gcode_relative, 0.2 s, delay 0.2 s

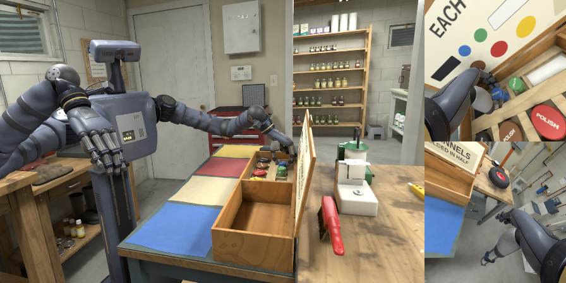R 469 -317 247, 0 0 -100, 100 0 0, 96, tips 15 -12 123, 21 106 124, 4 106 125, -13 107 122, -28 104 102. L 615 337 71, 0 0 -100, -94 -35 0, 27, tips 15 -26 124, 24 -67 125, 7 -69 125, -10 -42 56, -22 -42 51. Base. Camera 1039 -618 432, -61 75 -25, 78 62 -7

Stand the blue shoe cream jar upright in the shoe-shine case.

T2 G91 G1 X0.0 Y0.0 Z0.0 A0.0 B0.0 C0.0 S12.5
T2 M100 (thumb) 1.3 -0.4 0.1
T2 M100 (index) -0.2 -0.5 1.5
T2 M100 (middle) -0.8 1.3 0.1
T2 M100 (ring) 0.2 -0.8 -0.9
